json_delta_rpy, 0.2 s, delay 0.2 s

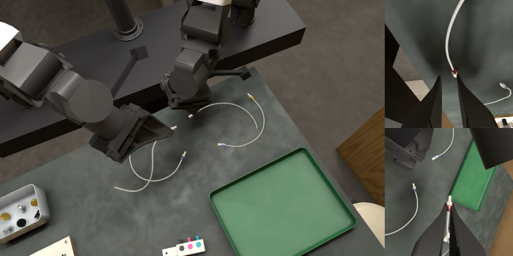R 340 7 151, 43 48 -77, 70 37 62, 6. L 244 82 24, 2 -48 -88, 100 4 1, 22. Camera 573 29 637, -41 5 -91, 35 93 -11

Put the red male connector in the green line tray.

{"right": {"position": {"x": 32.7, "y": 26.8, "z": 1.1}, "rotation": {"roll": 0.2, "pitch": -0.1, "yaw": -0.1}, "grip": 0.00}, "left": {"position": {"x": -10.5, "y": 33.4, "z": 28.4}, "rotation": {"roll": -0.5, "pitch": -0.7, "yaw": 0.1}}}
